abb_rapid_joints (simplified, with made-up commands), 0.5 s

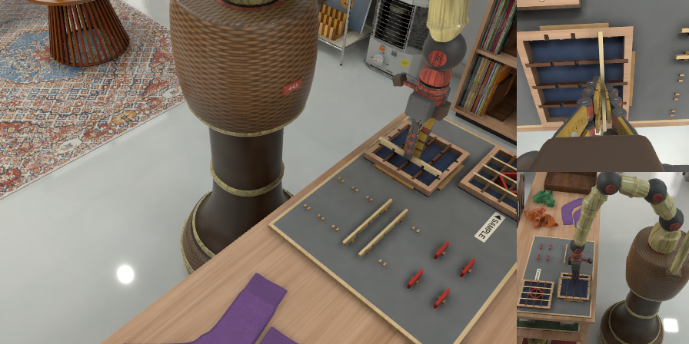R joints -15 39 30 101 -1 11 12, 500 129 67, -1 -1 -100, 9 -100 1, 5. Torso joints 394. Base. Camera 918 -680 843, -55 44 -71, 63 78 0
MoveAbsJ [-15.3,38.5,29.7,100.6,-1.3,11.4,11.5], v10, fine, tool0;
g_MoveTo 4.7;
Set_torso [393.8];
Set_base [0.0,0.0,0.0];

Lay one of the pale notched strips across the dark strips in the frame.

MoveAbsJ [-15.3,38.8,29.8,100.4,0.0,10.8,10.1], v10, fine, tool0;
g_MoveTo 0.1;
